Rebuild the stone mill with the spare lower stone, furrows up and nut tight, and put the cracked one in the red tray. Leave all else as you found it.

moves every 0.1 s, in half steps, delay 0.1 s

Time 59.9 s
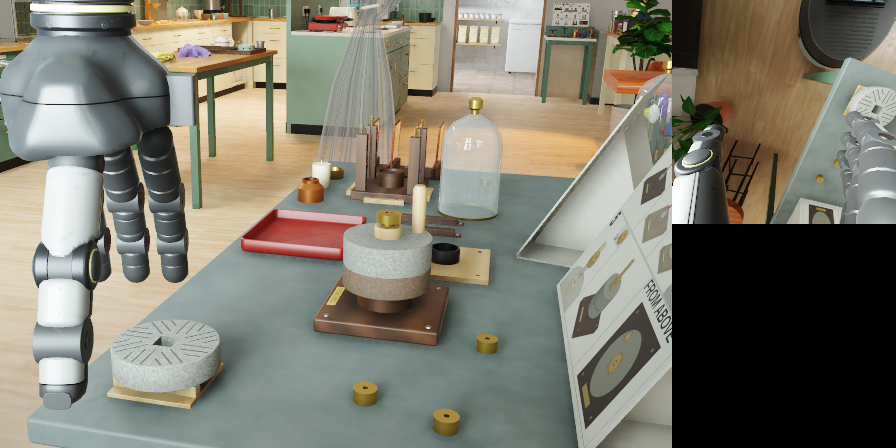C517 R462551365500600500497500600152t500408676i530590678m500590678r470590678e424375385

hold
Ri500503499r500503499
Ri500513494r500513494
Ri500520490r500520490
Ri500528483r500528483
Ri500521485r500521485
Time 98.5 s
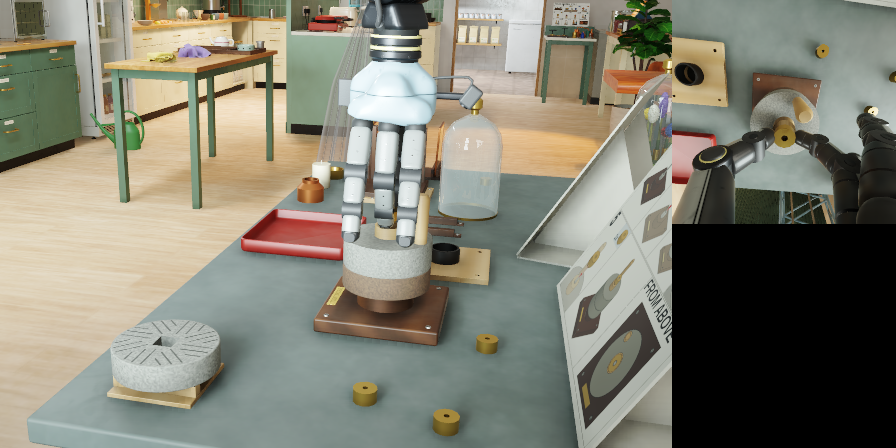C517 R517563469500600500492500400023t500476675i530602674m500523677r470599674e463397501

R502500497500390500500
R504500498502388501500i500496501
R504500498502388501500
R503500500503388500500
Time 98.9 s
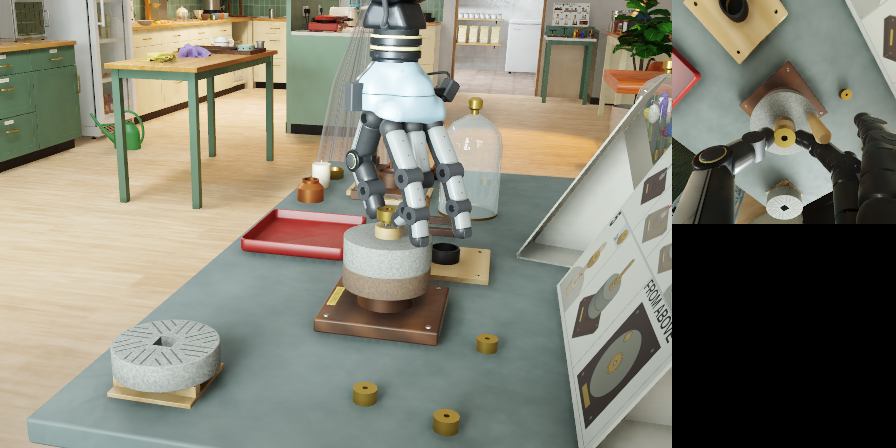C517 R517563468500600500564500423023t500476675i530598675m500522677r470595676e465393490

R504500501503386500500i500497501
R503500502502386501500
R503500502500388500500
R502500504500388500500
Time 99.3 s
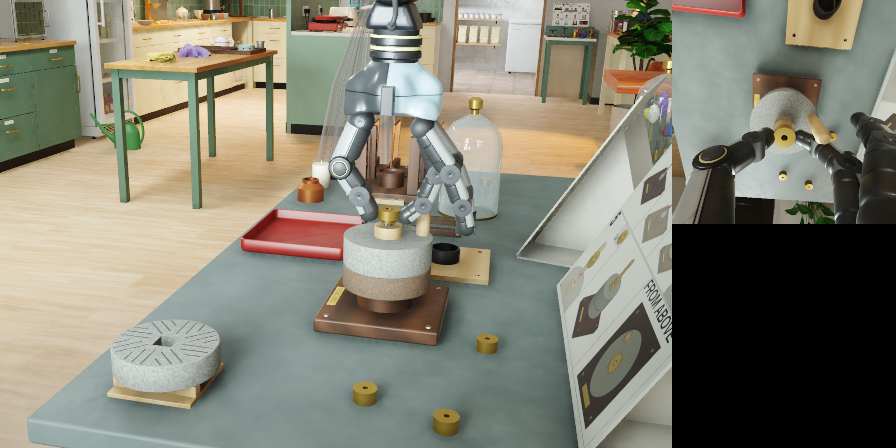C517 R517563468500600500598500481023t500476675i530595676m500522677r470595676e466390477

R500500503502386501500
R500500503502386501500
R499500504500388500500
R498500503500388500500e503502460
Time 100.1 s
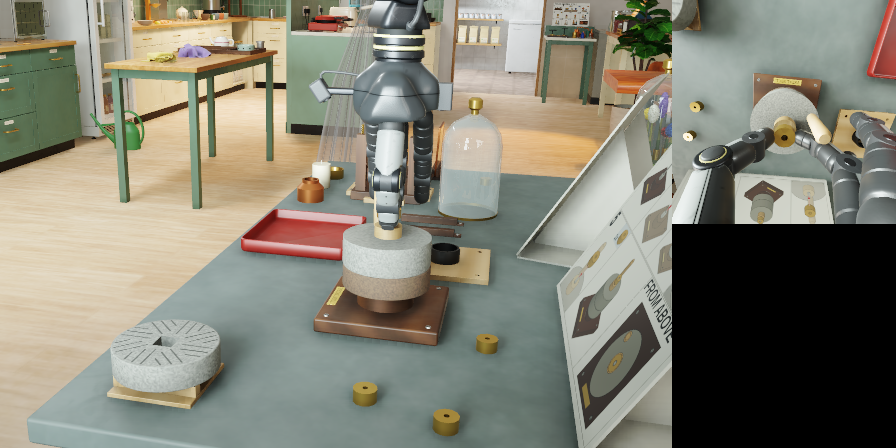C517 R518563468500600500509500600023t500476675i530594676m500522677r470595676e468390457

R494500501500392500500
R494498501500416500500
R496496499500442500500
R496494499502456501500
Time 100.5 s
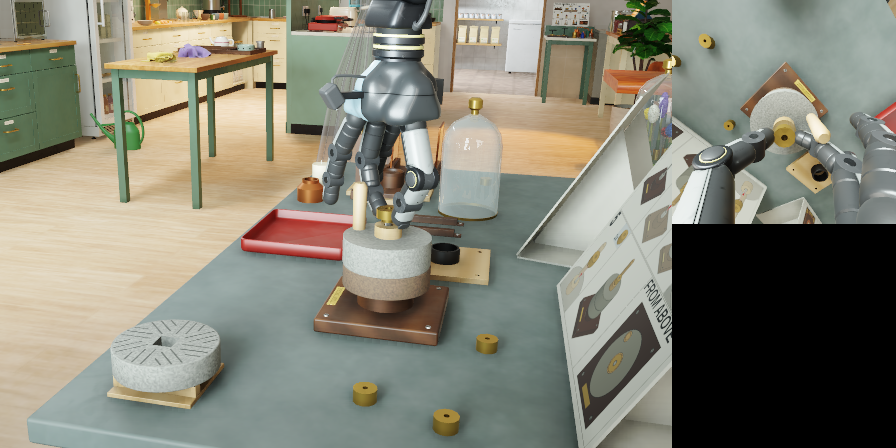C517 R518563468500600499446500584023t500476675i530594676m500522677r470595676e468391447

R496492499503462500500
R497494498500476500500
R497496498500490500500
R497496498
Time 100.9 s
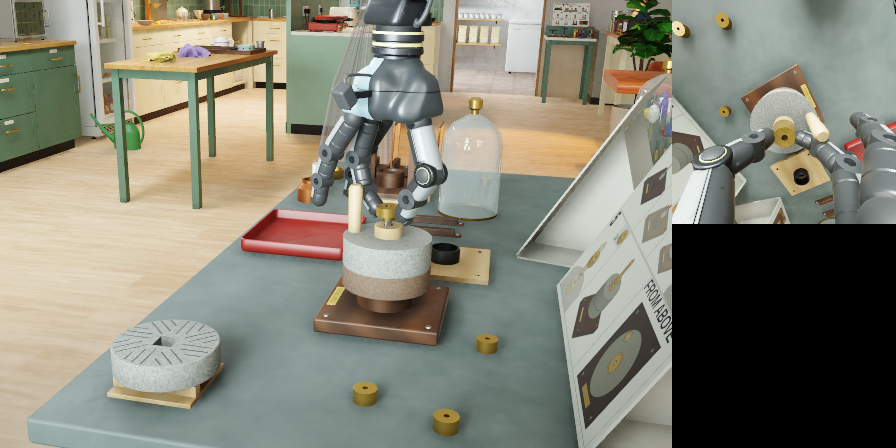C517 R518562469500600500430500571023t500477675i530594676m500522677r470595676e467392442

hold
R497494498
R497476498
R495456496
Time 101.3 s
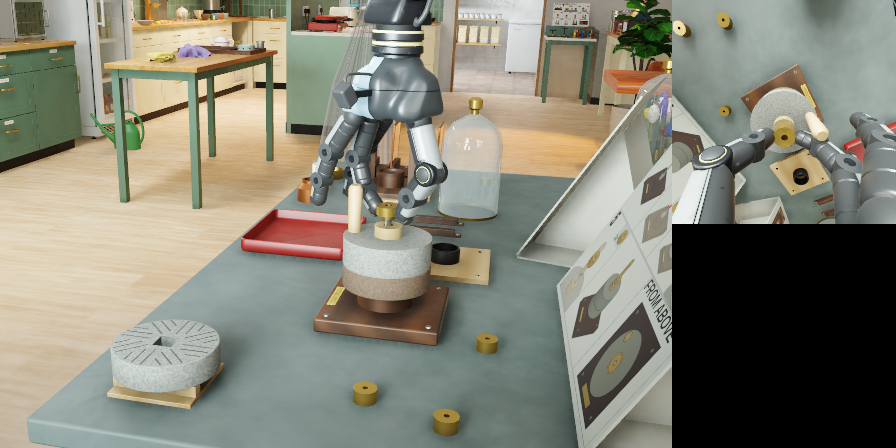C517 R517561469500600500430500571023t500476675i530594676m500522677r470595676e467391442

R490444487500504500500
R479450477500508500500
R462464457500512500500
R446476435502516501500
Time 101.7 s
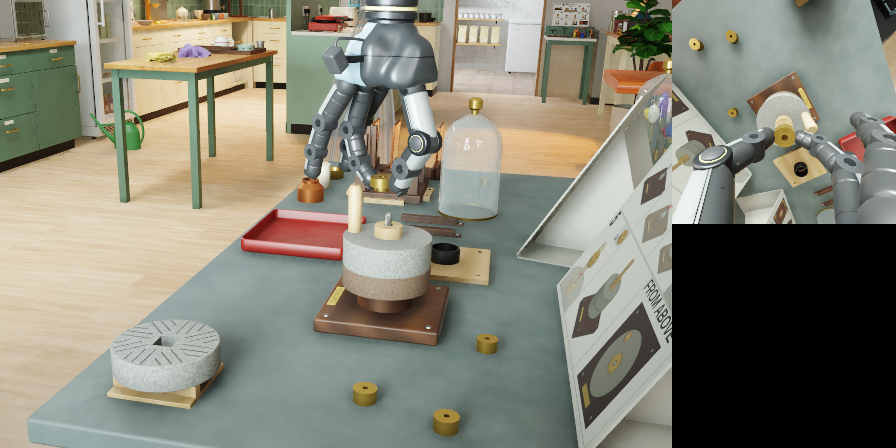C517 R514551465500600500432501573023t500477675i530594676m500522677r470595676e462384440

R434486421502518501500
R432496420500518500500
R438504429499516502500
R445512440499514502500
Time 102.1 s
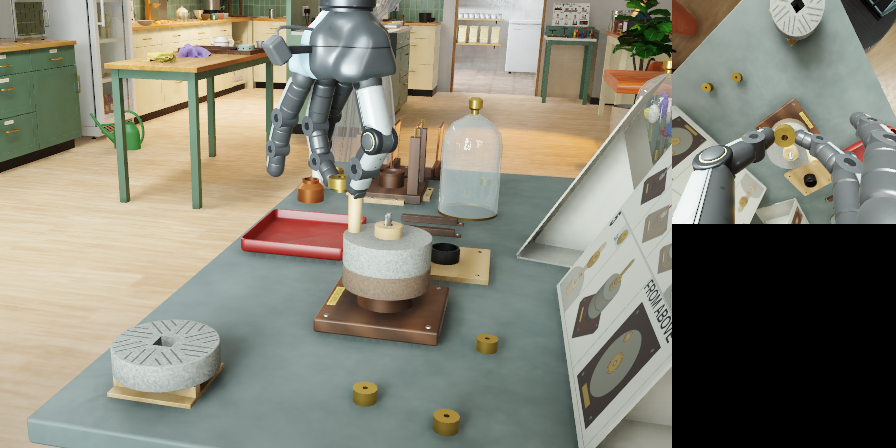C517 R501549450501600500442500581023t500477675i530594676m500522677r470595676e455376433

R453522443500514500500
R458532452500512500500
R465546459499512502500
R469556467499512502500
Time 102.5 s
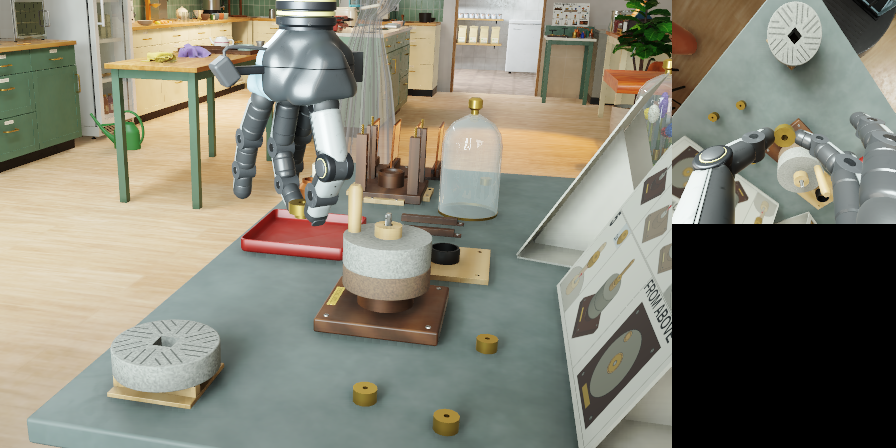C517 R492554439501600500450500586023t500477675i530594676m500522677r470595676e454376429

R476570475499514502500
R484578481500514500500
R491592488500516500500
R495598494500516500500
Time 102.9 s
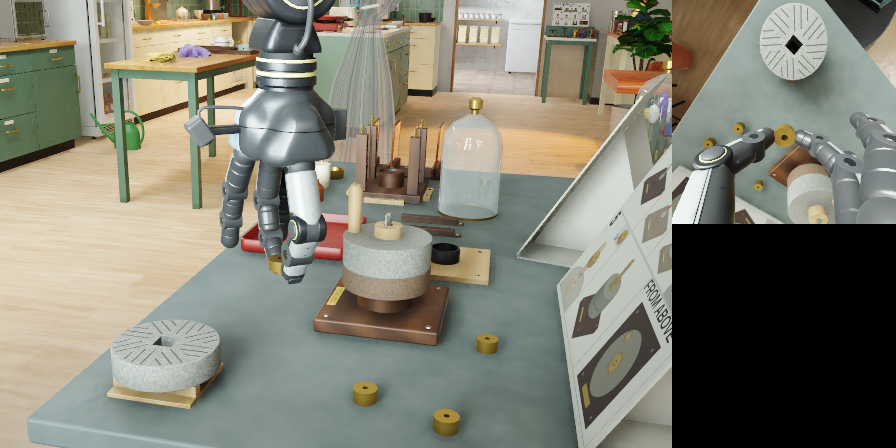C517 R487570434500600500459500591023t500477675i530594676m500522677r470595676e461386429

R498594499498514499500
R498580499498510499500
R499558502
R500538500
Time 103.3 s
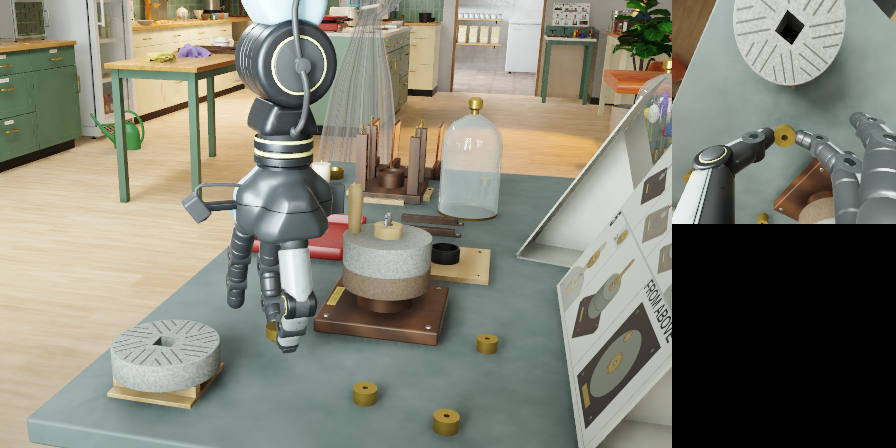C517 R487588433499600500467500595023t500477675i530594676m500522677r470595676e471403433

R500526500
R500520500
R498512499
R500504500
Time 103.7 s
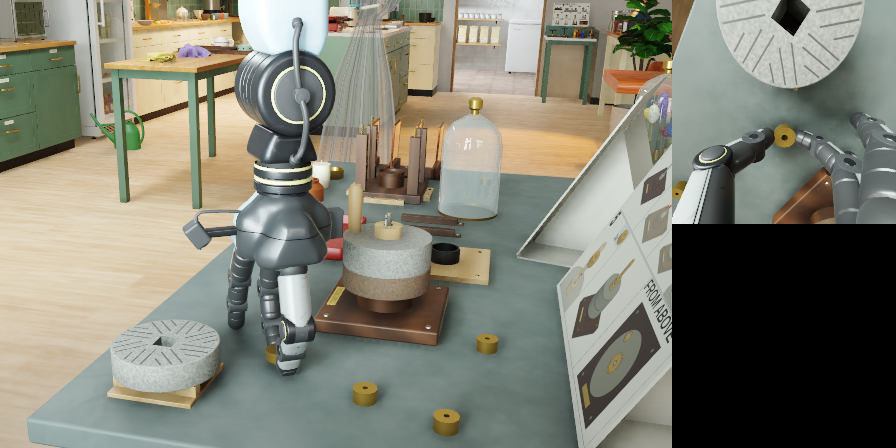C517 R487593434500600500467500594023t500477675i530594676m500522677r470595676e474409435

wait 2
R500502500t500511496m500481493
R500498500t500500499m500499500
Rt500499500m500501500
hold
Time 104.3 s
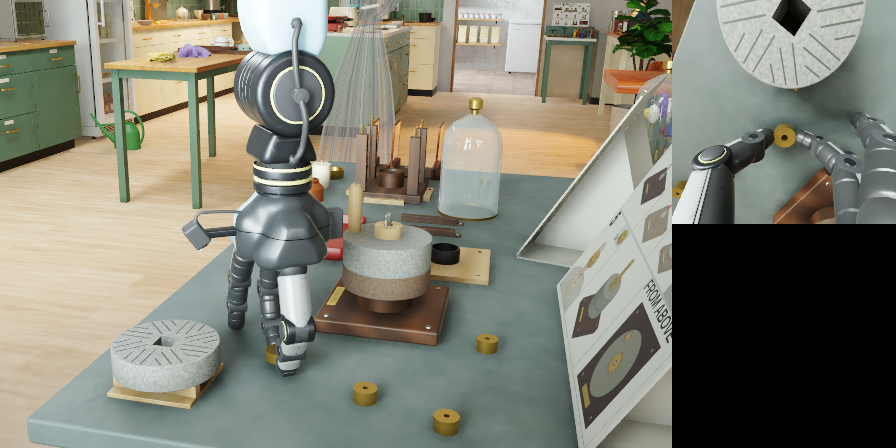C517 R487593433500600500467500594024t500475675i530594676m500523677r470595676e474409435

Rt500500499
R500496500t500499500i500502499m500501500r500502499
R500478500t500495500i500504498m500505500r500504498
R500456500500502500500t500490501i500516491m500510500r500516492
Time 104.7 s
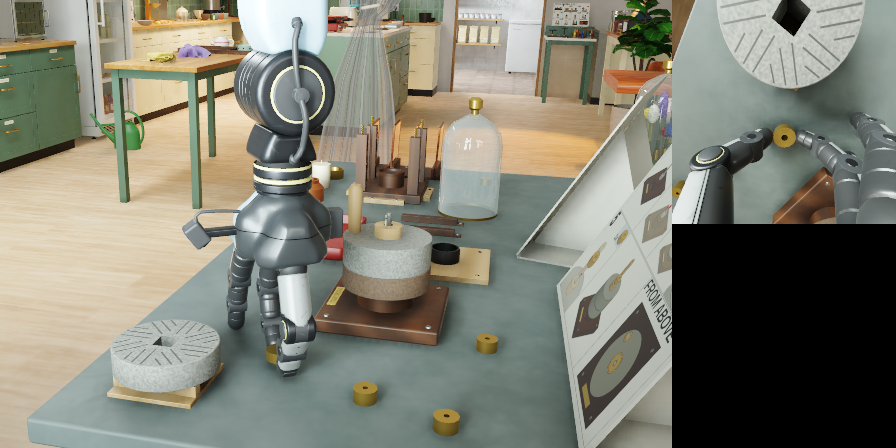C517 R487593433500600500467500594028t500474674i530595676m500525678r470595676e474409435

R500428500500512500500t500490501i500520489r500520489
R500410500500524500500t500493501i500517490m500505500r500517489
R502402501500530500500i500515490r500513489
R504404505500532500500i500510492r500508493
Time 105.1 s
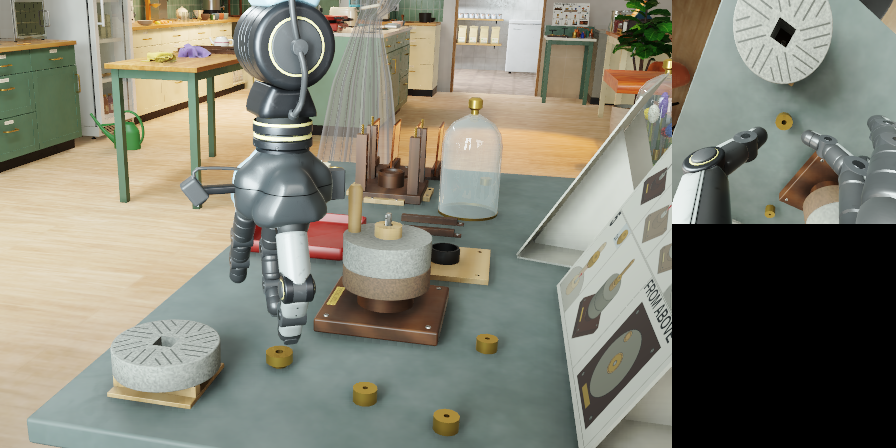C517 R487580433500600500475500597046t500465675i530614665m500534678r470614666e468396433

R507412510502530501500r500507494e453424500
R514420515502528501500i500503497e456434505
R519432524502524501500r500503498e464448511
R526440529499524502500e471458519
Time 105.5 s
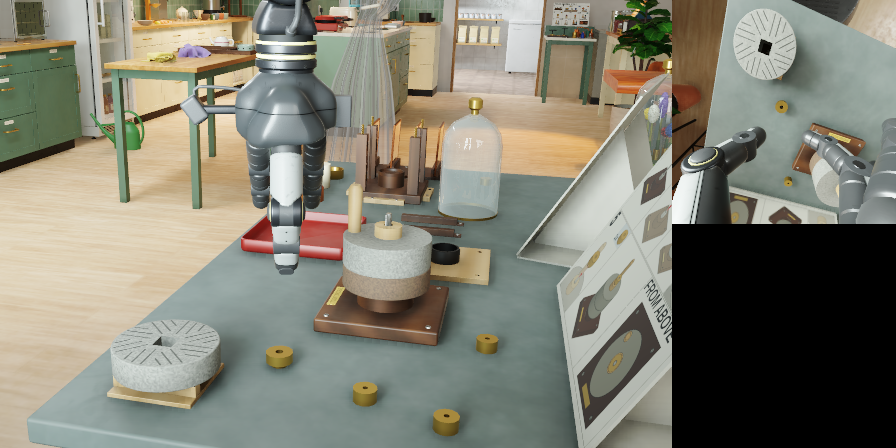C517 R488561435501600500496500600047t500464676i530623658m500534678r470623658e459380434

R533452537499522502500e481470526
R539462541500522500500e490480530
R542474548502522501500e500492537
R548484553500524500500e508500546
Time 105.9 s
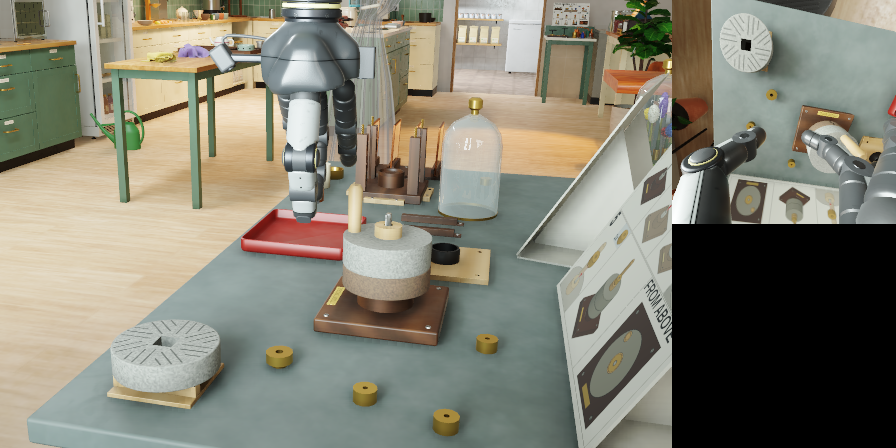C517 R495551442500600500513500599047t500464676i530624657m500534678r470625657e454373439

R555492563500528500500e515510553
R562496571500530500500
R564500575500530500500
R562502571500530500500
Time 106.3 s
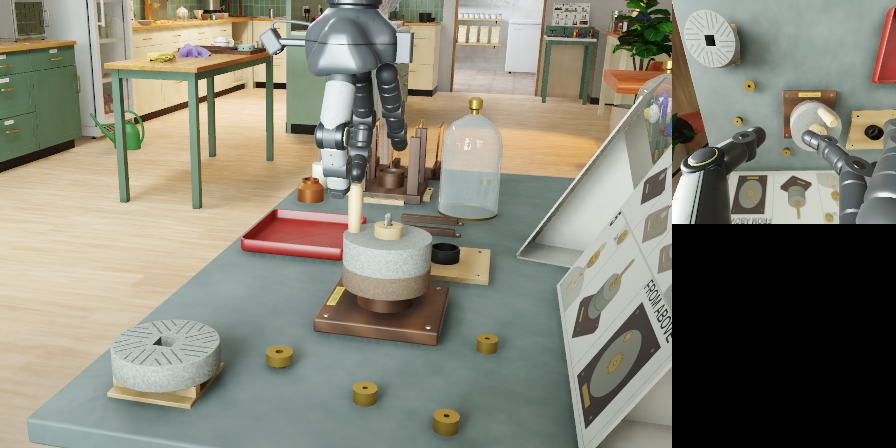C517 R506548455500600500532500595047t500464676i530624657m500534678r470625657e457374449

R550500557500524500500
R536500539500516500500
R519498519500508497500
hold
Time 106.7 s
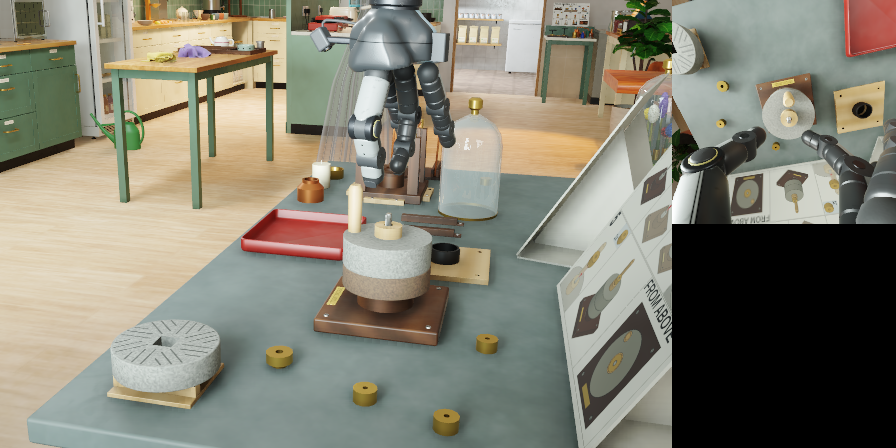C517 R516549466499600500547500588047t500464676i530624657m500534678r470625657e460379460

hold
R500500500500500500500
hold
R500500500
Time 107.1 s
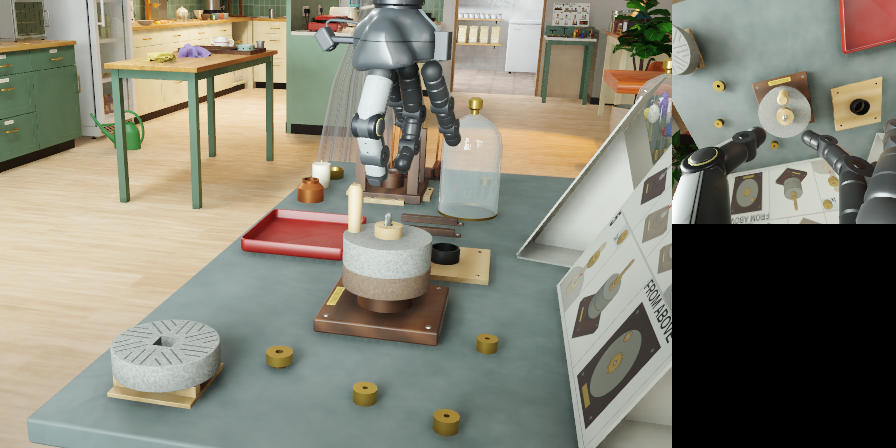C517 R517548468500600500549500587047t500464676i530624657m500534678r470625657e460379461

hold
Rt500491503i500496504m500508503r500495504
Rt500473506i500485511m500526505r500485511
Rt500456503i500474517m500538503r500474517
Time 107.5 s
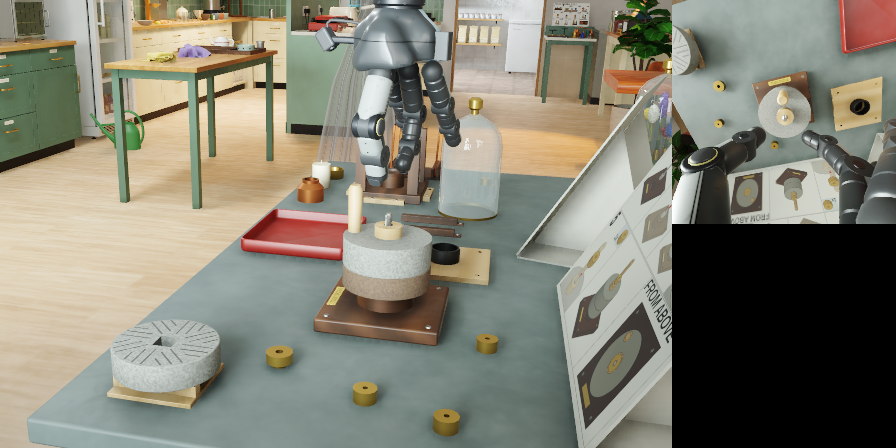C517 R517548468500600500549500587050t500462676i530624658m500536679r470624658e460379461

Rt500453497i500473516m500546497r500472516
Rt500468495i500480510
Rm500518496
Rt500492497
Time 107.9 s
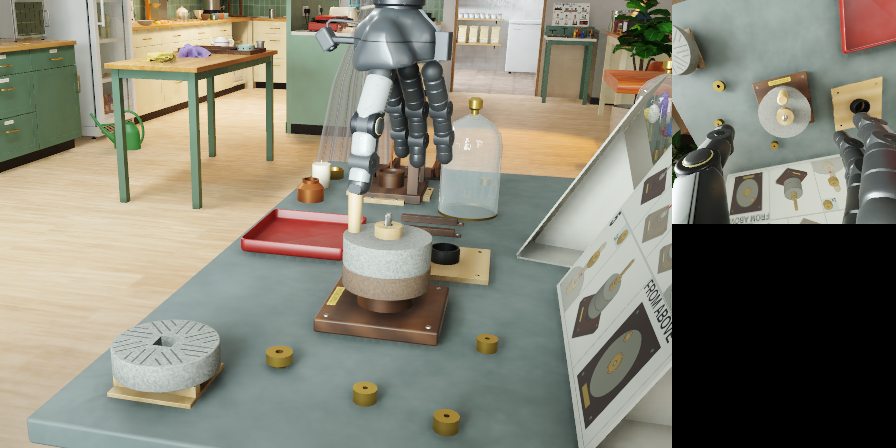C517 R517548468500600500549500587146t500415679i530595676m500585680r470594676e460379461

Ri500499501
R500504500t500499499i500497501m500499500r500497501
R499520502t500503500i500493501m500495500r500494501
R499542502t500507500i500490500m500492500r500491500
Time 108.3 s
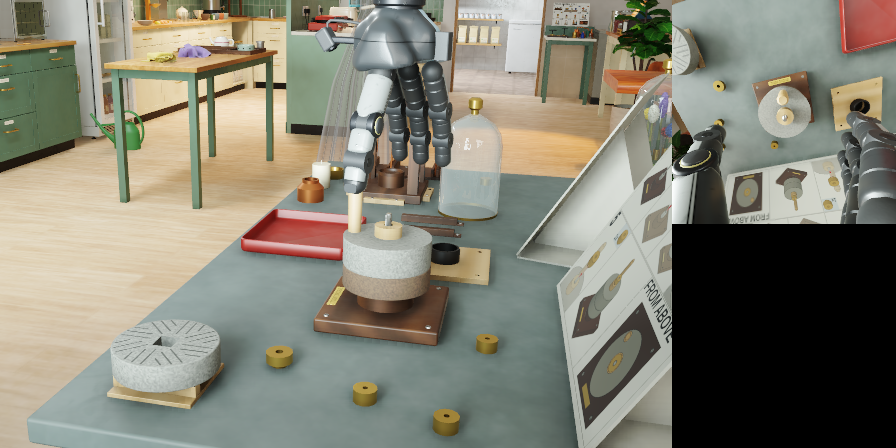C517 R517549468500600500549500587152t500409676i530590678m500590678r470591678e460379461

R499566502t500510500i500490500m500490500r500490500
R500578500t500510499i500490499m500490499r500490499
R499580502t500508499i500490499m500490499r500490499
R500574500t500507500i500490500m500490500r500490500
